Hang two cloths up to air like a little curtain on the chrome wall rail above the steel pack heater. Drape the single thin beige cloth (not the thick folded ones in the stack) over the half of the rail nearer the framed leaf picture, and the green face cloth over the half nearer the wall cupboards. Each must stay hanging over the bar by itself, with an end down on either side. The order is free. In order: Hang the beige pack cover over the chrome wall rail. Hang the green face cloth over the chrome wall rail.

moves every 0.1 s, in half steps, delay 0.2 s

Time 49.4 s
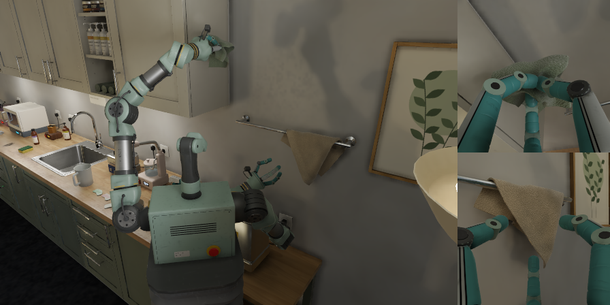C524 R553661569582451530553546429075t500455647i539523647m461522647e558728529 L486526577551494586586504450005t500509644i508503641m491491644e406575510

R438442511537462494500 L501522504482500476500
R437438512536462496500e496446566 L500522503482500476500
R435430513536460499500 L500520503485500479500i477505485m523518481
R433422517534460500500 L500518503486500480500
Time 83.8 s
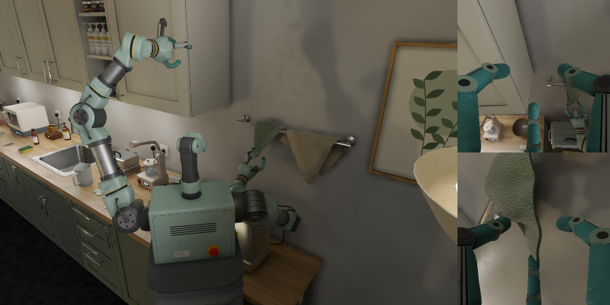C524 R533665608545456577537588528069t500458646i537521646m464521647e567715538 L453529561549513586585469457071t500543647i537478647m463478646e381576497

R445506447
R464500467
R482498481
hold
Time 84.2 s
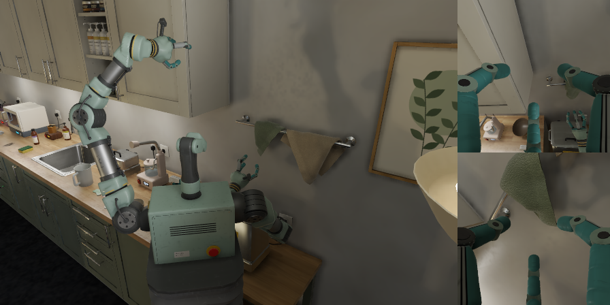C524 R523668596545456578537588528070t500457647i537521646m463522647e556726534 L453529560549513586585469457071t500543647i537478647m463478646e381576497

hold
hold
hold
hold
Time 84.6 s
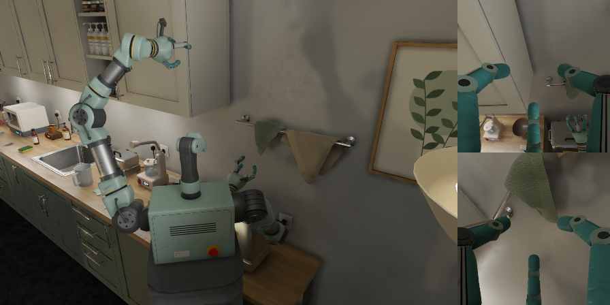C524 R521668594546456577537588528070t500457647i537521646m463522647e553727533 L452529561549513586585469457071t500543647i537478647m463478646e381576497

hold
hold
hold
hold
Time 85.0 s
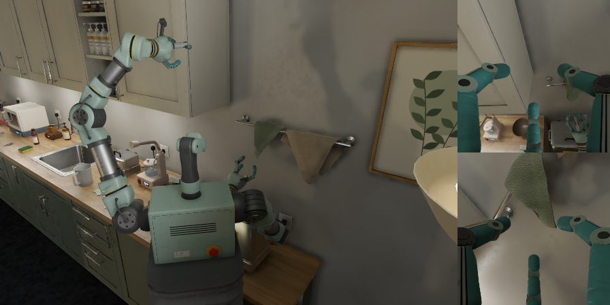C524 R521668594546456577537588528070t500457647i537521646m463522647e553727533 L453529560549513586585469457071t500543647i537478647m463478646e381576497

hold
hold
hold
hold
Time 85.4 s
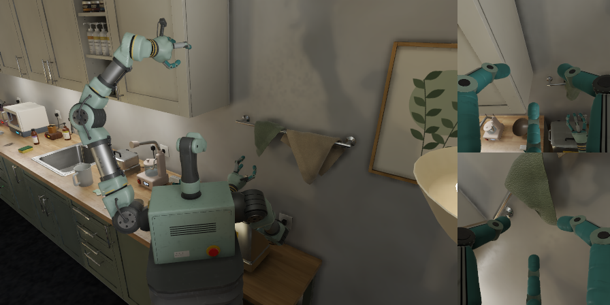C524 R521668594546456577537588528070t500457647i537521646m463522647e553727533 L453529560549513586585469457071t500543647i537478647m463478646e381576497

hold
hold
hold
hold
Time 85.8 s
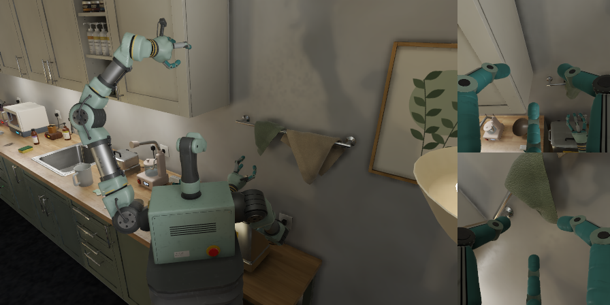C524 R521668594546456577537588528070t500457647i537521646m463522647e553727533 L453529560549513586585469457071t500543647i537478647m463478646e381576497

hold
hold
hold
hold
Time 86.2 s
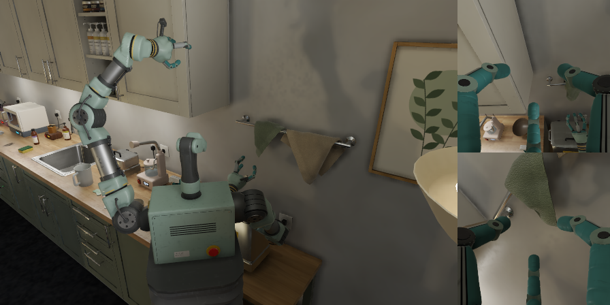C524 R521668594546456577537588528070t500457647i537521646m463522647e553727533 L453529560549513586585469457071t500543647i537478647m463478646e381576497

hold
hold
hold
hold
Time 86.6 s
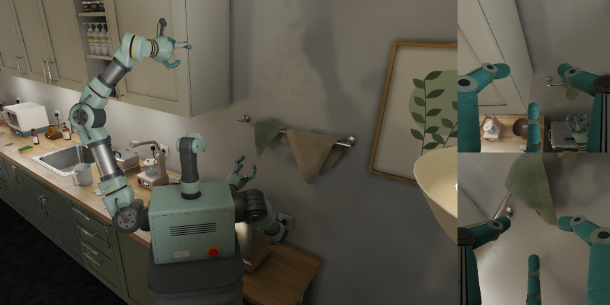C524 R521668594546456577537588528070t500457647i537521646m463522647e553727533 L453529560549513586585469457071t500543647i537478647m463478646e381576497

hold
hold
hold
hold
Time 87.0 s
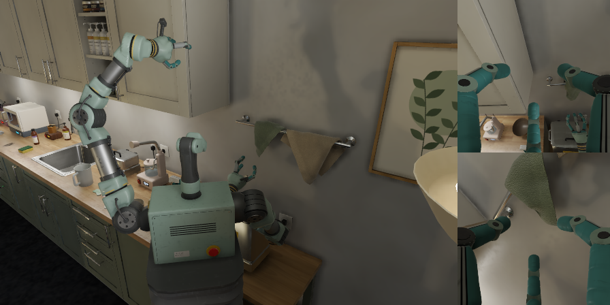C524 R521668594546456577537588528070t500457647i537521646m463522647e553727533 L453529560549513586585469457071t500543647i537478647m463478646e381576497

hold
hold
hold
hold
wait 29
done
